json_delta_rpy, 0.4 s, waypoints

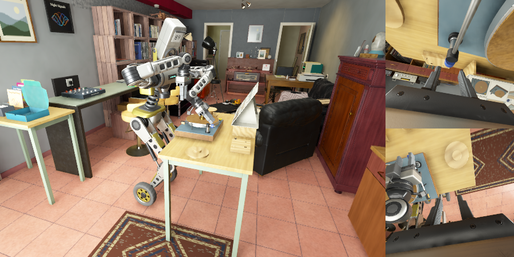R 329 -271 304, -2 1 -100, 8 -100 -1, 36. L 455 -111 132, 70 6 -71, -10 100 -1, 42. Base. Camera 837 -1321 581, -36 85 -37, 92 40 2

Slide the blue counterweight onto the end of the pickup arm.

{"right": {"position": {"x": 0.1, "y": 0.0, "z": -0.1}}, "left": {"position": {"x": -14.4, "y": 71.1, "z": 51.2}, "rotation": {"roll": -0.9, "pitch": 10.5, "yaw": 22.0}}}
